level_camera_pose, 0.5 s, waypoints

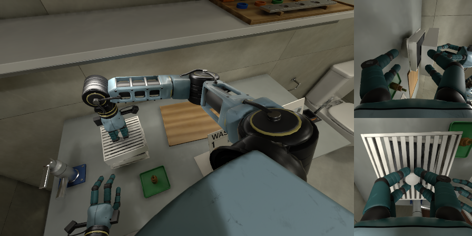R -216 485 301, 0 100 0, 38 0 -92, 5, tips 19 -12 129, 19 10 129, -19 10 130, -19 -12 130. L -233 542 127, -15 35 92, -6 -94 34, 56, tips 19 35 131, 19 -36 131, -19 -36 131, -19 35 131. Base. Head -46 52. Camera 644, 0 79 62, 100 0 0
R446621325500600500538500408005t500500500i500500500m500500500r500500500 L442636282485535592494406534056t500500500i500500500m500500500r500500500 B500500500 E500500

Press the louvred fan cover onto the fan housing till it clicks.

R445624325499600500532500405000t500504499i500492497m500493497r501510496 L442635282485535592494406534056
